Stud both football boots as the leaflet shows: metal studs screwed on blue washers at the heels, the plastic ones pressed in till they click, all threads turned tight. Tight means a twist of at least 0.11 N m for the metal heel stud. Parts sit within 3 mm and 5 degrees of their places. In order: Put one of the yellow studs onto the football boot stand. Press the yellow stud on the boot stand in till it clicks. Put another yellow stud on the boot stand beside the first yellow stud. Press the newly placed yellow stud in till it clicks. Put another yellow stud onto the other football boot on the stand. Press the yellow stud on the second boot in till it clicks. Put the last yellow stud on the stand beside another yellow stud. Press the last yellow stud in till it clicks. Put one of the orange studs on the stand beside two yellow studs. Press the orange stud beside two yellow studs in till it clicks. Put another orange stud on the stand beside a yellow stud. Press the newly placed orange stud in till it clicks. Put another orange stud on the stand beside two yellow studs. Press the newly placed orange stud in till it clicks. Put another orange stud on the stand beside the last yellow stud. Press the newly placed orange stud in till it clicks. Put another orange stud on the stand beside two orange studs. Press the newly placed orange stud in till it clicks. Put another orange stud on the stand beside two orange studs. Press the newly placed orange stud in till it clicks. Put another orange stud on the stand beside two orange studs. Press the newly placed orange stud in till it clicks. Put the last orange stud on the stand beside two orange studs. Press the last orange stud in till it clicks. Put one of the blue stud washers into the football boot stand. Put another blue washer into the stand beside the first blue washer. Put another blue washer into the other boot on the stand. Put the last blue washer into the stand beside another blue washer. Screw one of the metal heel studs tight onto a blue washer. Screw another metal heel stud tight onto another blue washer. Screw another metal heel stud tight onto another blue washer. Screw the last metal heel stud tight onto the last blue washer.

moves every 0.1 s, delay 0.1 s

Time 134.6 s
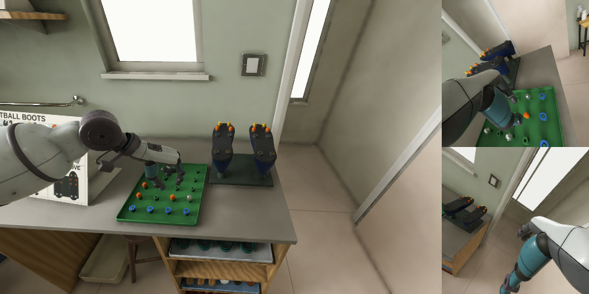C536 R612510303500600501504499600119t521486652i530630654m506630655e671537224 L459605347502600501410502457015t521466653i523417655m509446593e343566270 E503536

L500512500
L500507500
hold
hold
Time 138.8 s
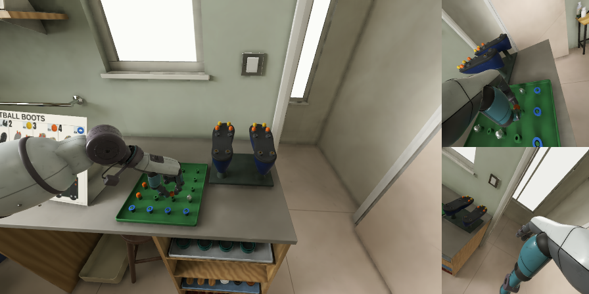C536 R612510303500600501504499600119t521486652i530630654m506630655e671537224 L458613346502600501410502457001t521457653i524426654m509444579e343568268 E503536

L512455507e508489519
L517450509e513488526
L521448511e517488531
L522448512
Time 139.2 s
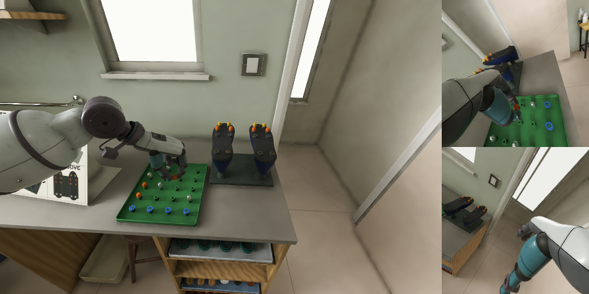C536 R612510303500600501504499600119t521486652i530630654m506630655e671537224 L463598349502600501410502457001t521457653i524426654m509444578e346564276 E503536

L526451514
L532457517
L540469521
L546483524e539495542
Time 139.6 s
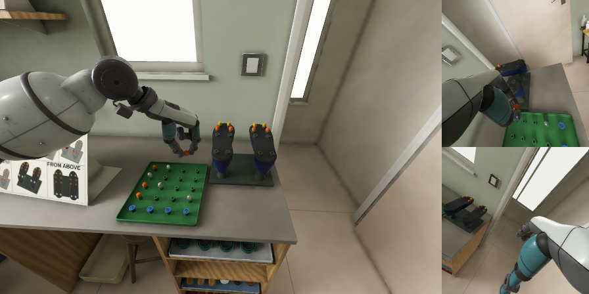C536 R612510303500600501504499600119t521486652i530630654m506630655e671537224 L476576356502600501410502457001t521457653i524426654m509444578e356560291 E503536

L550495526e542497540
L551500527e544499537
L551501527e545501534
L551502527e546500531
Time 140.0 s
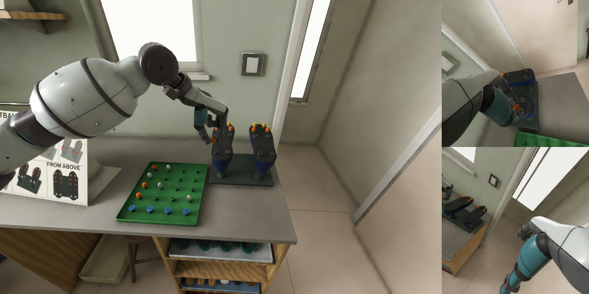C536 R612510303500600501505499600119t521486652i530630654m506630655e671537224 L493573365501600500410501457001t521457653i524426654m509444578e374559308 E503536

L552502527e547499529
L552502527t503486495e548498526
L551502527e549497524
L551502528e549496521
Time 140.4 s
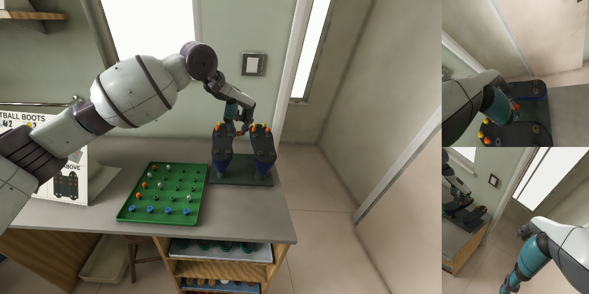C536 R612510303500600501505499600119t521486652i530630654m506630655e671537224 L517573378501600500410501457001t521456652i524426654m509444578e394558321 E503536

L550503527e550496519
L550503527e549495516
L544507524
L534512518
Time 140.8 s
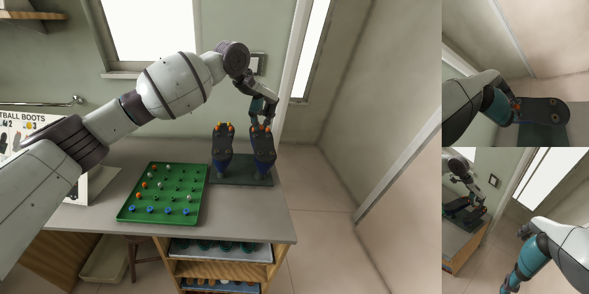C536 R612510303500600501504499600119t521486652i530630654m506630655e671537224 L538574389501600499410501457001t522456652i524426654m509444578e415555329 E503536

L521515512
L509518506
L502517503
L500513500
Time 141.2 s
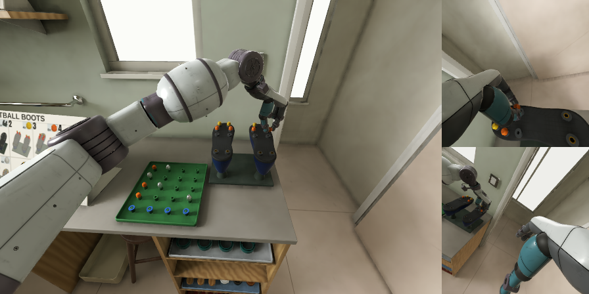C536 R612510303500600501504499600119t521486652i530630654m506630655e671537224 L546579393501600500410501457001t522456652i524426654m509444578e426557331 E503536

L500508500
hold
hold
hold
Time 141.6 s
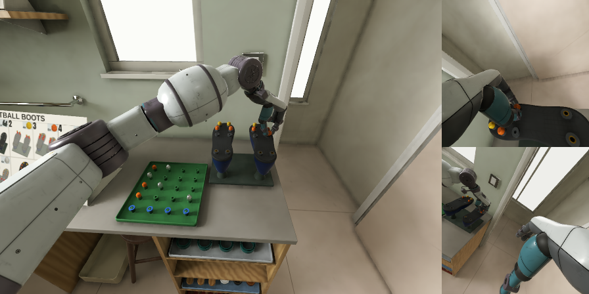C536 R612510303500600501504499600119t521486652i530630654m506630655e671537224 L546583393502600501410502457001t522456652i524426654m509444578e425559331 E503536

hold
hold
L499501501
L498502503
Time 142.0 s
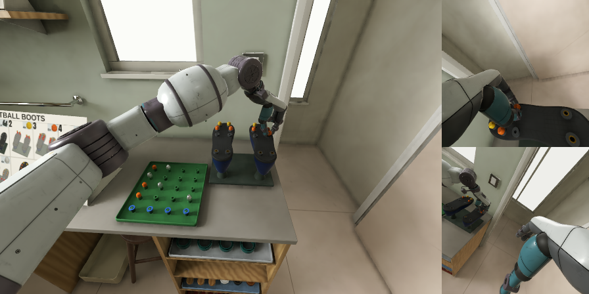C536 R612510303500600501504499600119t521486652i530630654m506630655e671537224 L546583393502600501410502457001t522456652i524426654m509444578e425559331 E503536

hold
L500503501
L500504500
L500505500
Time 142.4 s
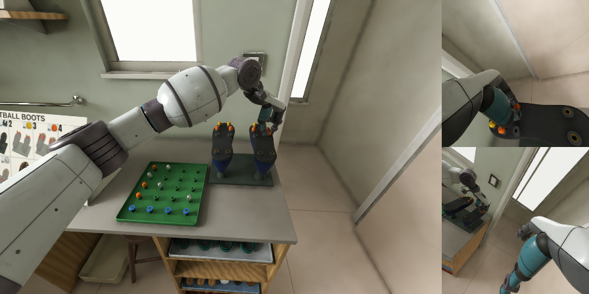C536 R612510303500600501504499600119t521486652i530630654m506630655e671537224 L546584394502600501410502457001t522456652i524426654m509444578e425560331 E503536

hold
Lt500489497i502512496
Lt500491498i502510497
hold
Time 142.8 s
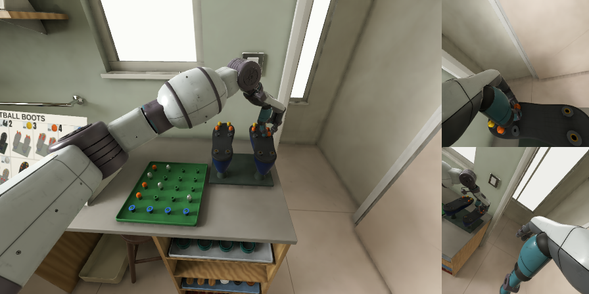C536 R612510303500600501504499600119t521486652i530630654m506630655e671537224 L546584394502600501410502457001t523456652i524426654m509444578e425560331 E503536

Lt500492498i501508497
Lt500497499i500503499
Lt500500499i499500500
Lt500501500i500499500
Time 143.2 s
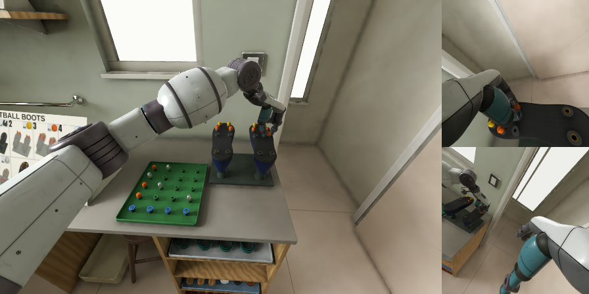C536 R612510303500600501504499600119t521486652i530630654m506630655e671537224 L546584394502600501410502457002t522457653i524426654m509444578e425560331 E503536

hold
Lt500501500i500499500
Lt500503500i499497500
Lt500504500
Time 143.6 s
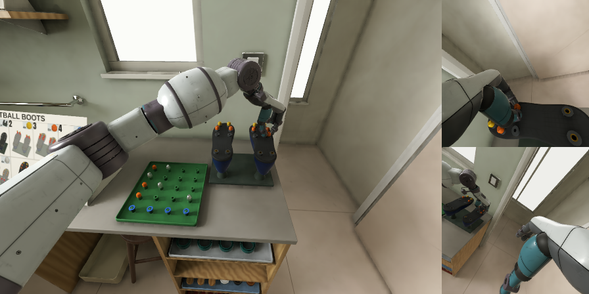C536 R612510303500600501504499600119t521486652i530630654m506630655e671537224 L546584394502600501410502457004t522458652i524424654m509444578e425560331 E503536

Li500498500
Lt500504500
Li500501500
Lt501503500
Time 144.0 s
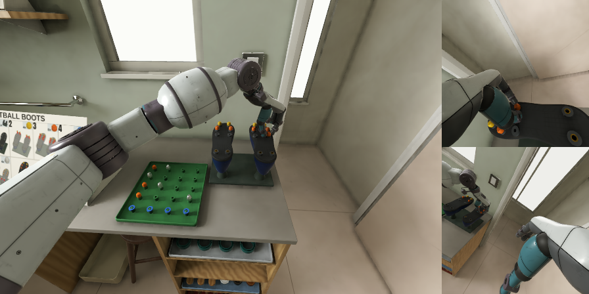C536 R612510303500600501504499600119t521486652i530630654m506630655e671537224 L546584394502600501410502457008t522461652i524421655m509444578e425560331 E503536

L499499500
L499495500t501502501
L500490500t500500501m500500501
L502487499t499500501i500499500m500500502
L503488499i500498500m500502509
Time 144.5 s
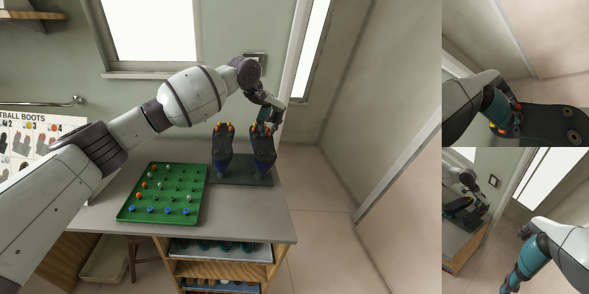C536 R612510303500600501504499600119t521486652i530630654m506630655e671537224 L545583394502600501410502457010t523463653i523422655m509444579e425559331 E503536

L503492499m500501506
Lt499501500m500501508
Lm500500506
Lm500500506
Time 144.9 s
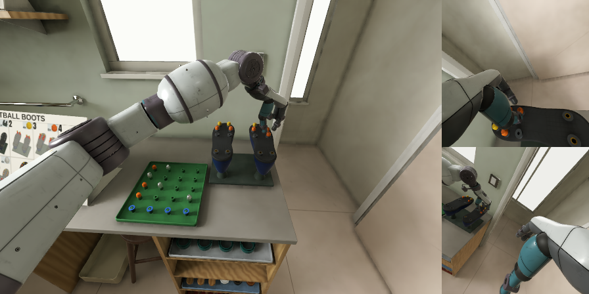C536 R612510303500600501504499600119t521486652i530630654m506630655e671537224 L546579394502600501410502457010t522463653i523420655m509446586e426558331 E503536

Lt500498500
Lt500495500i500504500
hold
Lt499495500i500504500
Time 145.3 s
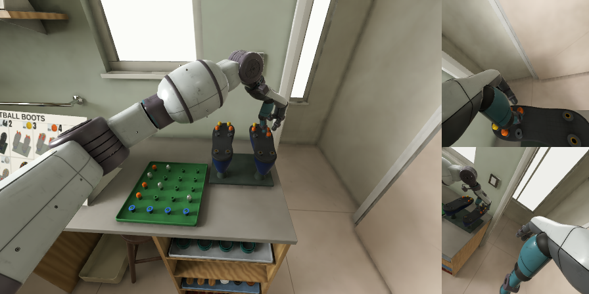C536 R612510303500600501504499600119t521486652i530630654m506630655e671537224 L546579394502600501410502457009t522462653i523421655m509446592e426558331 E503536

Lt500496500i501504500
Lt500496500i501504500
Lt500496500i500504500
Lt500496500i500504500
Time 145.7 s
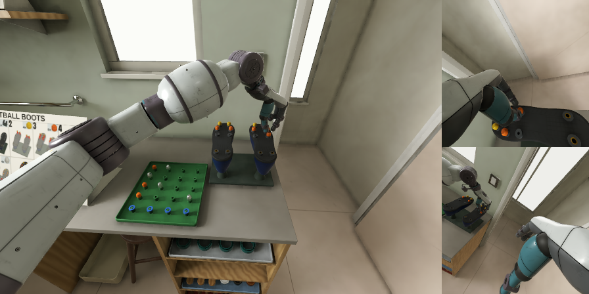C536 R612510303500600501504499600119t521486652i530630654m506630655e671537224 L546579394502600501410502457000t521456653i524426655m509446592e426558331 E503536

Lt500496500i500504500
Lt500495500i501504500
Lt500495500i501504500
Lt500498500
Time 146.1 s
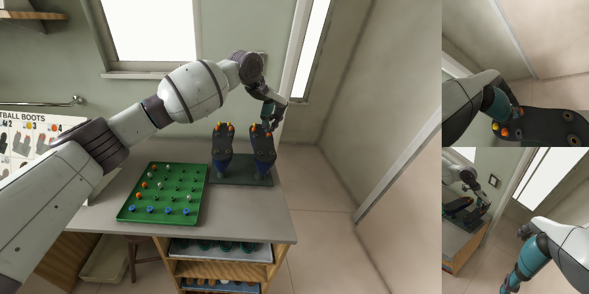C536 R612510303500600501504499600119t521486652i530630654m506630655e671537224 L546579394502600501410502457000t522452653i525431655m509446592e426558331 E503536

L500501500t501493498i501507498m500500499
L500503500t501484494i502516494m500500496
L500506501t502482493i503518493e498500499
L500508501t501490497i502510497m500500496
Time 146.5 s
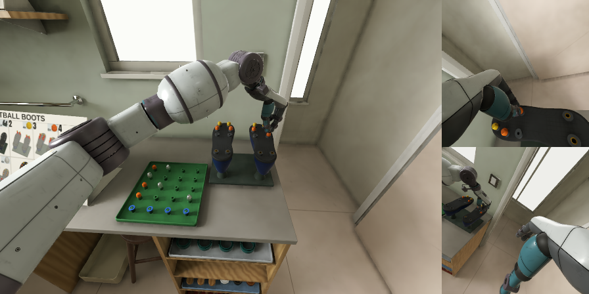C536 R612510303500600501504499600119t521486652i530630654m506630655e671537224 L546580394502600501410502457000t522449653i525434655m509446591e426558331 E503536

L499509500t502483494i503517494m500500496
L500512500t503475490i504525489m500500496
L500514501m500500496
Lm500500496
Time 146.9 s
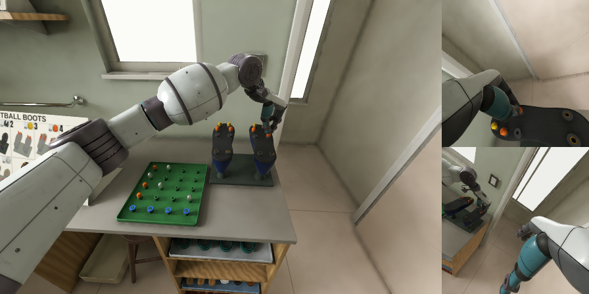C535 R612510303500600501504499600119t521486652i530630654m506630655e671537224 L546581394502600501410503457000t521448653i525434655m509446585e426559332 E503536

Lm500500496
Lm500500497
Lm500499497
L500511501
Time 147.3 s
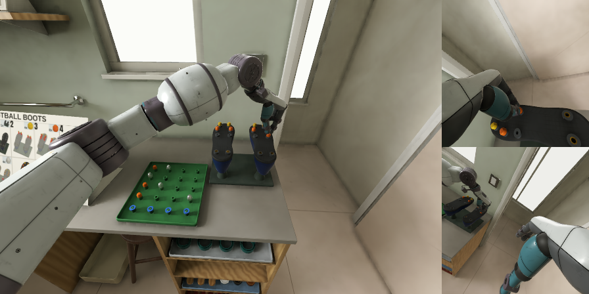C535 R612510303500600501504499600119t521486652i530630654m506630655e671537224 L546581394502600501410503457000t521448653i525434655m509445580e426559332 E503536

L500505501t503486494i503515493m500500502
L500498501t502504499i500497499m500502508
L499491501t501518501i498483501m500501509
L497485500t500518501i497484501m500500508
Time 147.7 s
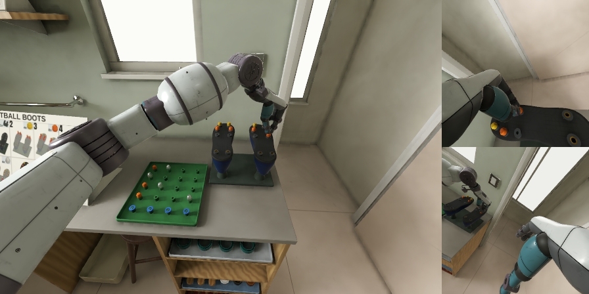C536 R612510303500600501504499600119t521486652i530630654m506630655e671537224 L546581394502600501410502457000t521448653i525434655m509445580e426558331 E503536

L487483499500499500500m499499507
L475485497m500500503
L460491497500497500500m500500503e465497493
L451496497500496500500i500500499m500500501e456499489
